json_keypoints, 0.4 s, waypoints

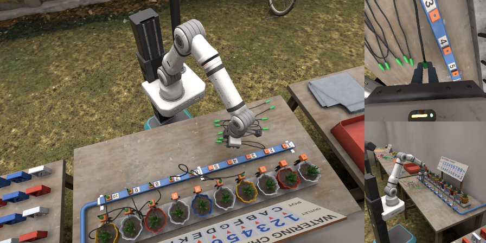R 574 8 107, -6 -6 -100, 77 -64 -1, 11. Base. Camera 802 -364 969, -45 26 -85, 56 83 -5
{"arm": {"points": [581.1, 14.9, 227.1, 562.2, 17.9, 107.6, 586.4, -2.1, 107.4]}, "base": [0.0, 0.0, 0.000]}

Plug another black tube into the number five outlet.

{"arm": {"points": [514.3, -85.9, 231.5, 541.7, -55.0, 118.4, 553.0, -71.5, 118.4]}, "base": [0.2, 0.0, 0.000]}
